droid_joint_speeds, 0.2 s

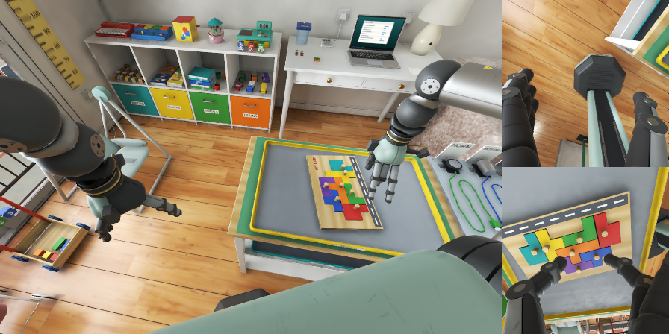R joints 130 80 -138 106 -82 6 -41, 404 -492 163, -5 3 -100, -90 42 6, 50, tips 0 -34 145, 23 103 129, 0 33 147, -23 100 132. L joints 124 42 -112 138 -72 18 -86, 373 173 255, 0 0 -100, 0 -100 0, 126, tips 0 76 145, 23 -74 147, 0 -74 147, -23 -74 147. Torso joints 736. Base. Camera 127 -20 693, 60 -15 -79, -25 -97 0

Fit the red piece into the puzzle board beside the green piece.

[-0.04, -0.06, 0.01, -0.09, 0.04, 0.03, -0.04, 0.60, 0.000, 0.000, 0.000, 0.000, 0.000, 0.000, 0.000, 0.000, 0.000, 0.000, 0.000, 0.000, 0.00, 0.00, 0.00, 0.00, 0.00, 0.00, 0.00, 0.00, 0.000, 0.000, 0.000, 0.000, 0.000, 0.000, 0.000, 0.000, 0.000, 0.000, 0.000, 0.000, 0.001, 0.000, 0.000, 0.00]
